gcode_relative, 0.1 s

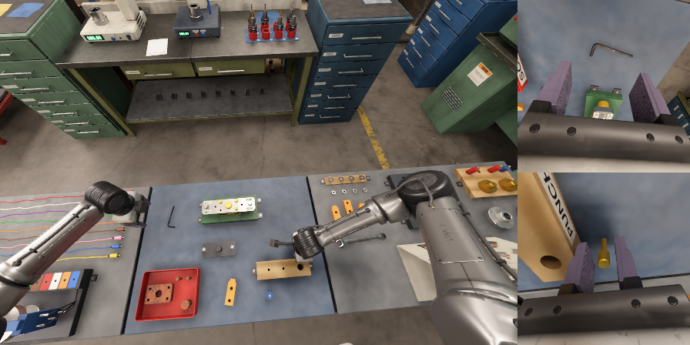R 268 -176 903, 0 0 -100, 99 -11 0, 27. L 481 365 1020, 0 0 -100, 99 -11 0, 70. Base. Camera 223 -12 1691, 45 -9 -89, -19 -98 0

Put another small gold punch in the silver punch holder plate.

T1 G91 G1 X0.0 Y0.0 Z0.0 A0.0 B0.0 C0.0 S0.1
